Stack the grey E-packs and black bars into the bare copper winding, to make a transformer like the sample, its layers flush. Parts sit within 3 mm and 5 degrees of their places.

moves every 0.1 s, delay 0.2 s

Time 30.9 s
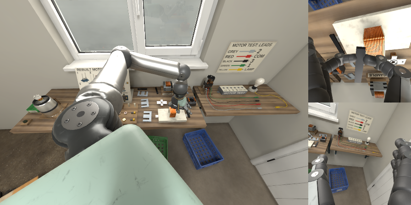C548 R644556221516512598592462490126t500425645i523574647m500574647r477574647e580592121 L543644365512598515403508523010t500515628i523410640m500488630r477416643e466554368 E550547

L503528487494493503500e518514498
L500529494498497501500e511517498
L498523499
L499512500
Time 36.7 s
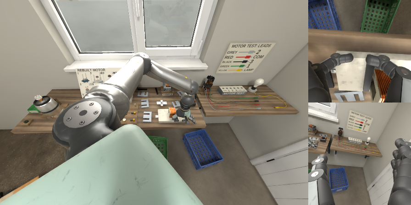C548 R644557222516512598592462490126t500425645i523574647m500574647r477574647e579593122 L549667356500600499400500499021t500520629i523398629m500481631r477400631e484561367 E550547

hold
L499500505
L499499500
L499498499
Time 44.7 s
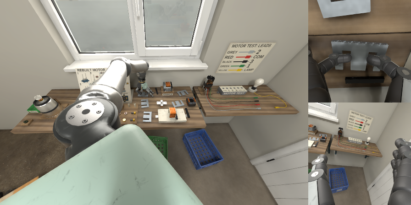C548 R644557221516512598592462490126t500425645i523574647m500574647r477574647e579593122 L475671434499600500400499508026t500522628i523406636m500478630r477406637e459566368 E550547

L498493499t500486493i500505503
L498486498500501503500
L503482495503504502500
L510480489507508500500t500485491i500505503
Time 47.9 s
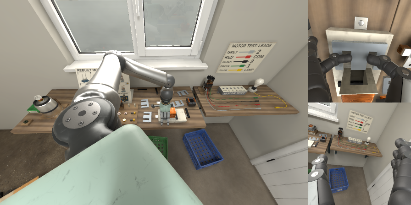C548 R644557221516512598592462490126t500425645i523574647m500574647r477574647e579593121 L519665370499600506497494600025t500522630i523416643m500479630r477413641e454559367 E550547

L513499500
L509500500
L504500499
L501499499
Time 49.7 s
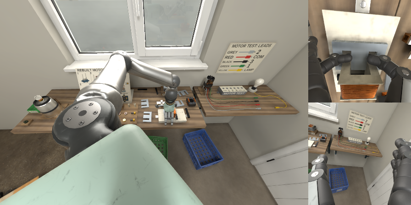C548 R644557221516512598592462490126t500425645i523574647m500574647r477574647e579593121 L526665370500600506497494600026t500522630i523416643m500479630r477413641e461560368 E550547

Lt500503500m500497500r500502502
Lt500502500r500502501
L498497499t500503500m500495501r500499500
L497493499t500505500i500492495m500493501r500492494
L490491500499500500500i500489493m500495501r500488492
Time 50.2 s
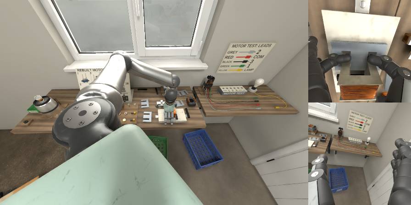C548 R644557221516512598592462490126t500425645i523574647m500574647r477574647e579593121 L526665370500600506497494600030t500525630i523416643m500477630r477415642e461560368 E550547

L477493499495499499500t500503499i500486490m500499500r500488492
L473499499494499499500r500490492
L479506499i500492493r500494495
L490509500i500494495m500501500
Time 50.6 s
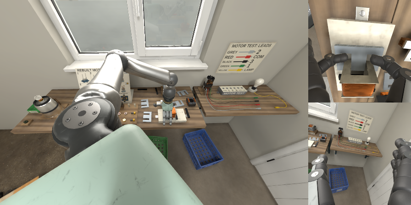C548 R644557221516512598592462490126t500425645i523574647m500574647r477574647e579593121 L521662370500600503496497600039t500529629i523407637m500472631r477404635e454559368 E550547

L500507500
L508503500r500497497
L513501499e517497503
L514499499e516497502
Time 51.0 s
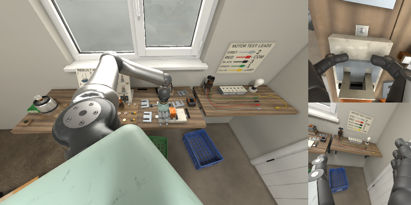C548 R644557221516512598592462490126t500425645i523574647m500574647r477574647e579593121 L516665370500600500496500600039t500529628i523398629m500473631r477399631e451560367 E550547

L513499500r500497497
L508500500t500499501
hold
hold
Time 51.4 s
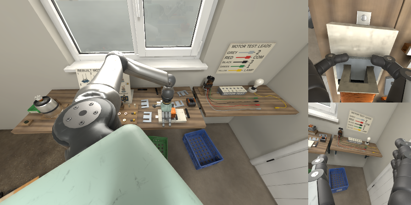C548 R644558221516512598592462490126t500425645i523574647m500574647r477574647e579593121 L522666370500600500496500600038t500529628i523397629m500473630r477400631e457560368 E550547

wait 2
Ri500505498r500505498
Ri500514493r500514493
Ri500523487r500523487
hold
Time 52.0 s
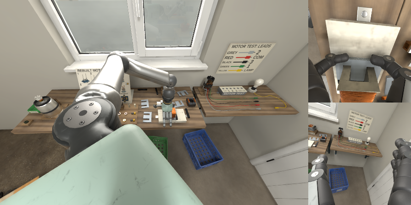C548 R644558221516512598592462490126t500425645i523575646m500574647r477575646e579593121 L523666370500600500496500600038t500528629i523397629m500473631r477400631e458560368 E550547

Ri500513491r500513491 Lt500501500
Ri500509493r500509493
hold
hold
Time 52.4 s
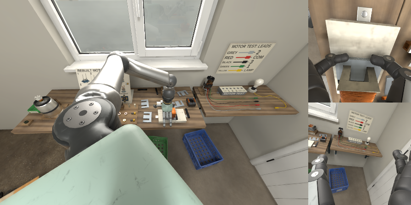C548 R644558221516512598592462490126t500425645i523596634m500574647r477596634e579593121 L523666370500600500496500600038t500528629i523397629m500473631r477400631e458560368 E550547

Ri500501499r500501499 L495489501501500499500
L491477503503500498500
L491465511510499495500
L494457520517497492500
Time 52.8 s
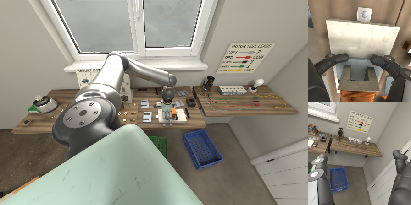C548 R644558221516512598592462490126t500424645i523602629m500574647r477602629e579593121 L522665370501600501496500600038t500529629i523397629m500473631r477400631e456560367 E550547

L495451525521496490500
L495449527523496489500
L495449528523497488500
L496453526522497488500
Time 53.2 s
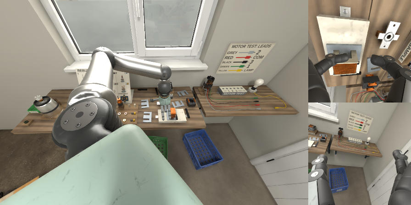C548 R644558221516512598592462490126t500424645i523602629m500574647r477602629e579593121 L520647378511597523491478597038t500529629i523397629m500473631r477400631e442555365 E550547

L496464522519497490500
L497477516514498492500
L498489508507499496500
hold
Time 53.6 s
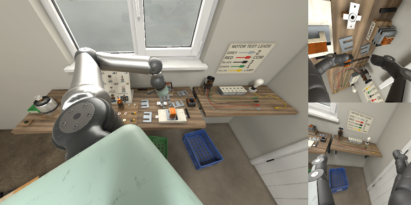C548 R644558221516512598592462490126t500424645i523602629m500574647r477602629e579593121 L519627390525581553480451585038t500529629i523397629m500473631r477399631e429554360 E550547

L500500500501500500500
hold
hold
hold
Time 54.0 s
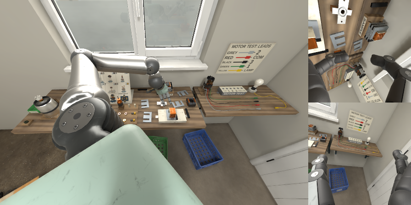C548 R644558221516512598592462490126t500424645i523602629m500574647r477602629e579593121 L518624392528577558478446581038t500529629i523397629m500473631r477399631e426555359 E550547

B500498503
B501496509
L499499499 B502493516
B502490522
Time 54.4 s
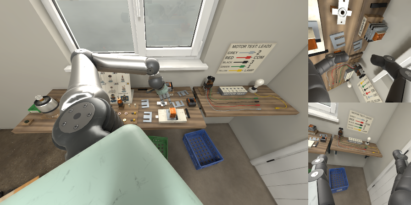C548 R644558221516512598592462490126t500424645i523602629m500574647r477602629e579593121 L519624392528577558478446581038t500529629i523397629m500473631r477399631e427555359 E550547

B503487528
B504484534
B504481540
B505479545
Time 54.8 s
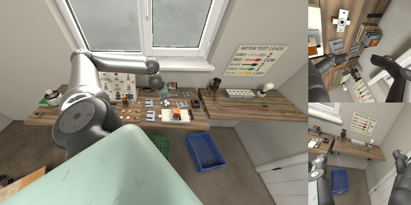C548 R644558221516512598592462490126t500424645i523602629m500574647r477602629e577593121 L518624392528577558478446581038t500529629i523397629m500473631r477399631e428555360 E550547

B506477551
B507474556
B507472562
B508470565
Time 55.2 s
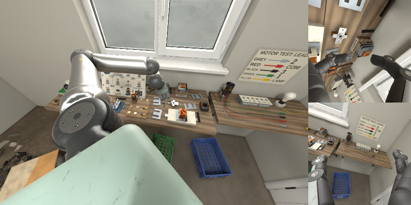C548 R644558221516512598592462490126t500424645i523602629m500574647r477602629e576593120 L518624392528577558478446581038t500529629i523397629m500473631r477399631e428555361 E550547

B509468569
B509467572
B509466575
B510465578
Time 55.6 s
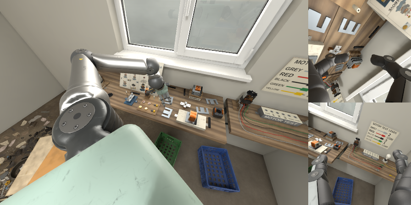C548 R645558221516512598592462490126t500424645i523602629m500574647r477603629e575593120 L518624392528577558478446581038t500529629i523397629m500473631r477399631e429555362 E550547

B510464579
B510463581
B511462584
B511462584
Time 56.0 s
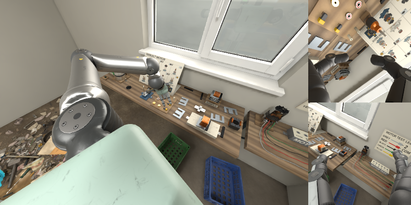C548 R645558221516512598592462490126t500424645i523602629m500574647r477603629e574593120 L518624392528577558478446581038t500529629i523397629m500473631r477399631e429555362 E550547

B511462582
B511463582
B511462584
B510463583
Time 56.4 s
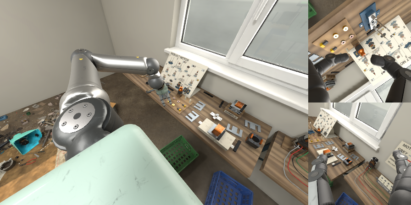C548 R645558221516512598592462490126t500424645i523602629m500574647r477603629e574593120 L518624393528577558478446581038t500529629i523397629m500473631r477399631e429555362 E550547

B510464579
B510465576
B509466574
B509467573
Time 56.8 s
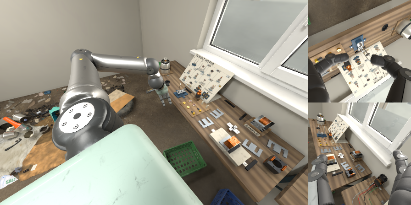C548 R644558221516512598592462490126t500424645i523602629m500574647r477603629e575593120 L518624393528577558478446581038t500529629i523397629m500473631r477399631e428555362 E550547

B508469568
B508472562
B507474558
B507475555
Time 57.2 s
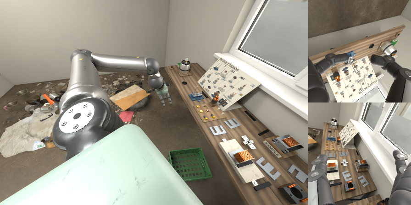C548 R644558221516512598592462490126t500424645i523602629m500574647r477603629e575593121 L518624392528577558478446581038t500529629i523397629m500473631r477399631e428555361 E550547

B505477549
B505479545
B504483538
B504486532
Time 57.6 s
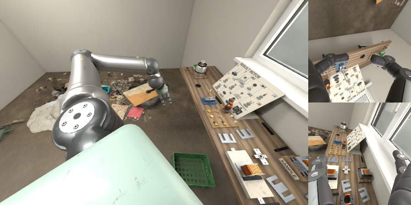C548 R644558221516513598592462490126t500424645i523602629m500574647r477603629e576593121 L518624392527577558478446581038t500529629i523397629m500473631r477399631e427555361 E550547

B503488526
B502491520
B501494513
B500497507
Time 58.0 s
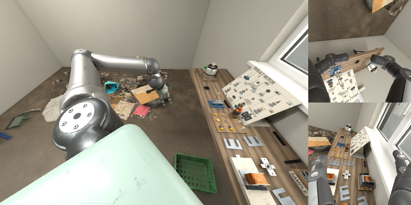C548 R644558221516512598592462490126t500424645i523602629m500574647r477603629e579593121 L518624392528577558478446581038t500529629i523397629m500473631r477399631e426555359 E550547

hold
hold
hold
hold
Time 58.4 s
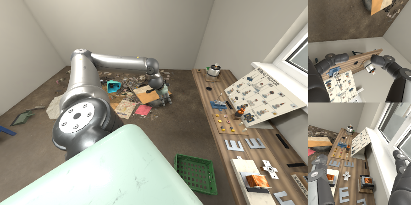C548 R644558221516512598592462490126t500424645i523602629m500574647r477603629e579593121 L518624392528577558478446581038t500529629i523397629m500473631r477399631e426555359 E550547

hold
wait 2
E499500
E487500
E464500
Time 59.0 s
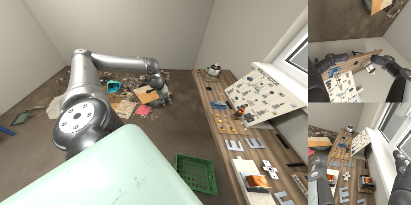C548 R644558221516512598592462490126t500424645i523602629m500574647r477603629e579593121 L518624392527577558478446581038t500529629i523397629m500473631r477399631e426555359 E550547

E435501
E405501
E378501
E358502
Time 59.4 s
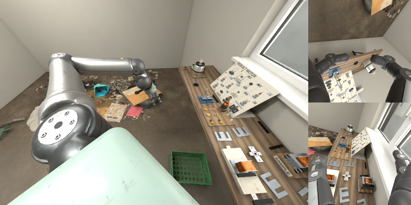C548 R644558247499512599592462506126t500424645i523602629m500574647r477603629e597593137 L490624393517577562464446576038t500529629i523397629m500473631r477399631e405555344 E540548

E345502
E338502
E340502
E349502
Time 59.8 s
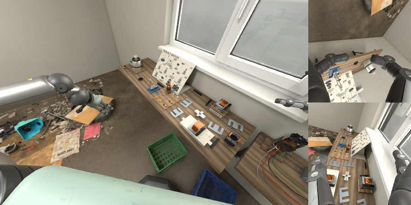C548 R609558328441512580572462558126t500424645i523602629m500574647r477603629e635593211 L399624358478577560426446541038t500529629i523397629m500473631r477399631e358555269 E505548

E366502
E391501
E420501
E451501
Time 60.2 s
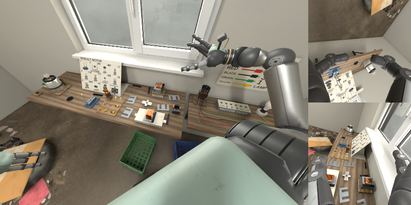C549 R530557375405512529522462590126t500424645i523602629m500574647r477603629e621593296 L344624273446577535416446489038t500529629i523397629m500473631r477399631e365554177 E468548

hold
hold
hold
hold
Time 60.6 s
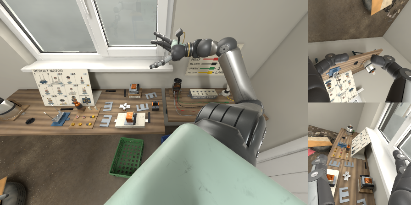C549 R498557378401512507502462592126t500424645i523602629m500574647r477603629e604593321 L339624238440577522421446471038t500529629i523397629m500473631r477399631e380554149 E455549

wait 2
R500495498503499497500t500501500m500499500
R498493496507499493500t500505500m500495500
R496503494514498488500
R495516492519496483500t500504500m500496500
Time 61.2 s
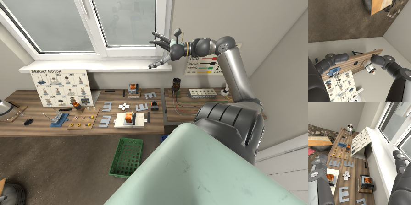C549 R498557378401514507500460592126t500425645i523602629m500573647r477603629e603591323 L339624237440577522421446470038t500529629i523397629m500473631r477399631e381554148 E455549

R494523491521495480500t500504500m500496500
R494526491522495479500t500504500m500496500
R496528489522494480500
R497531487521492481500t500500499m500499500
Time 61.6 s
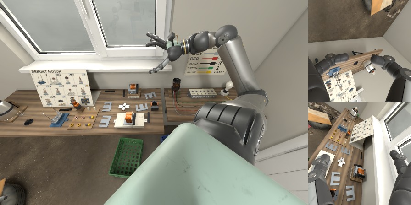C549 R496561376406532508487442581121t500430645i523603629m500568647r477603629e605582327 L339624237440577522421446470038t500529629i523397629m500473631r477399631e381554148 E455549

R499536484521490483500t500505502i500498502m500490502r500498502e502490501
R500541482521487483500t500499500i500500499m500500499r500500499e504492498
R501542481520485483500t500502500i500500499m500498500r500500499
R501543480520484484500t500509501i500498502m500489501r500498501
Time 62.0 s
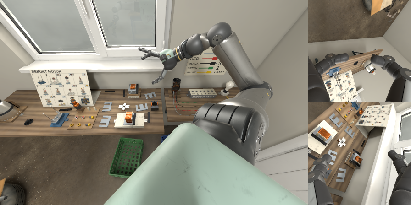C549 R494578370419557513456426552112t500433645i523602629m500563647r477602629e606576329 L339624237440577522421446470038t500529629i523397629m500473631r477399631e381554148 E455549

R502543480519482486500t500501499i500504496m500503499r500504496
R502543480517479487500t500499499i500504496m500505499r500504496
R501544481516478487500r500504496
R500545483516477487500i500504496r500504496
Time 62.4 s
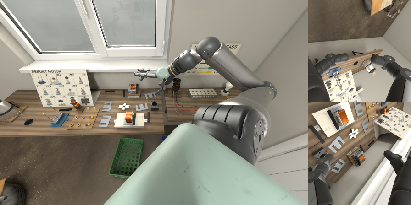C549 R494595363429569515433428520101t500437646i523599633m500556648r477598633e607576328 L339624237440577522421446470038t500529629i523397629m500473631r477399631e381554148 E455549

R497544487513476488500i500504496r500504496
R494545490511474489500r500504496
R491544494510474490500
R488543497510474490500t500499500
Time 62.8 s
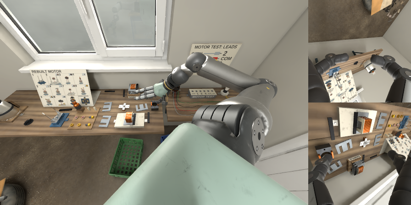C549 R494618354441580509421445473111t500435645i523600632m500564647r477598633e606573330 L339624237440577522421446470038t500529629i523397629m500473631r477399631e381554148 E455549

R485541503507474490500r500506494
R481538508504476491500
R478537512503476491500
R475538514502475491500r500504496
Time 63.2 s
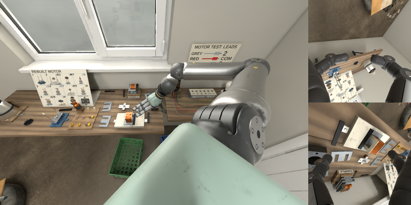C549 R489637353453588499432463437112t500434645i523600632m500564647r477598633e594556344 L339624237440577522421446470038t500529629i523397629m500473631r477399631e381554148 E455549

R478534511501480493500
R485526506501487496500e448492514
R493514502501493498500e468494506
R499504500
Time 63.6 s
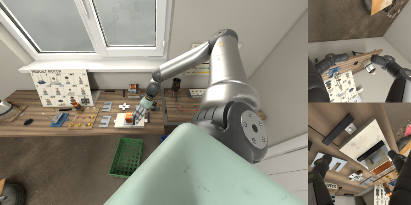C549 R480654359467594488453473416112t500434645i523600632m500564647r477599633e563540359 L339624237440577522421446470038t500529629i523397629m500473631r477399631e382554148 E455549

Rr500504496
hold
hold
R500500500
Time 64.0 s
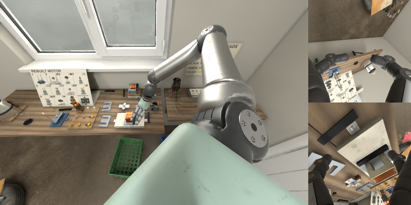C549 R478658359470594486458474413112t500434645i523600632m500564647r477598633e555538361 L339623236440577522421446470038t500529629i523397629m500473631r477399631e381554148 E455549

R500500499r500504496
R501503497
R502507495e492499502
R502511496e488497502
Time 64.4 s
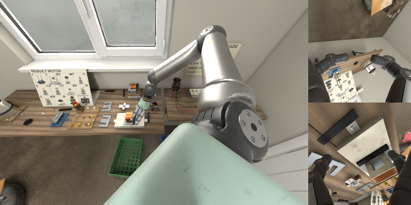C549 R478658359470594487458474413112t500434645i523600632m500564647r477598633e555538361 L339623237440577522421446470038t500529629i523397629m500473631r477399631e381554148 E455549

R501512499r500506494e487500502
R500511500e489502502
R500507500r500504496e490501502
R502504500r500504496e494500501
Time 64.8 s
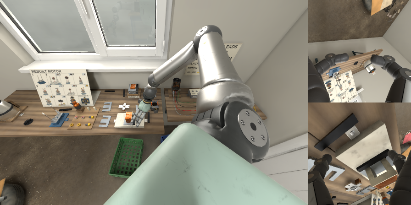C549 R478663358470594486458474413112t500434645i523600632m500564647r477598633e551539362 L339624237440577522421446470038t500529629i523397629m500473631r477399631e381554148 E455549

hold
Rr500504496
hold
hold
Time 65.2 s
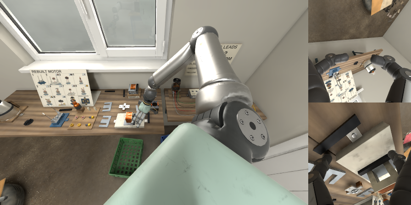C549 R478666358470594487458474413112t500434645i523600632m500564647r477598633e549539362 L339624237440577522421446470038t500529629i523397629m500473631r477399631e381554148 E455549

hold
R501499499r500504496
R501498499
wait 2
Rr500506494
R504500498
R509500495r500504496
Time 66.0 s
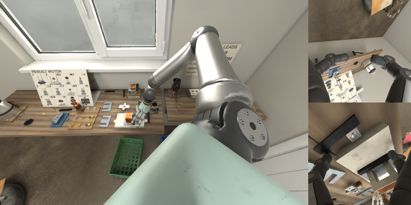C549 R479665358470594487458474413112t500434645i523600632m500564647r477598633e549539362 L339624237440577522421446470038t500529629i523397629m500473631r477399631e381554148 E455549

R516500492r500504496
R524500488
R525501488r500504496
R522500489
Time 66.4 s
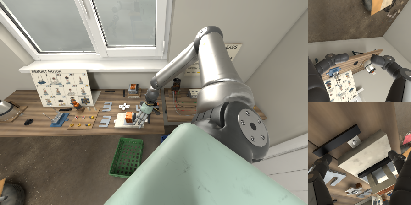C549 R484665356470594487458474413112t500434645i523600632m500564647r477598633e553539362 L339624237440577522421446470038t500529629i523397629m500473631r477399631e382554148 E455549

R515500493
R506500497
R501500499r500504496
hold
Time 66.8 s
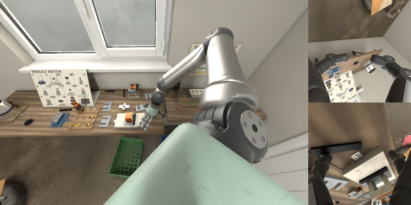C549 R491666352470594487458474413112t500434645i523600632m500564647r477598633e562540360 L339624237440577522421446470038t500529629i523397629m500473631r477399631e381554148 E455549

Rt500501500i500503497
R500495500t500504500m500497500
R499488501t500508500m500493500r500505496
R503485497501500500500t500510500i500503497m500490500
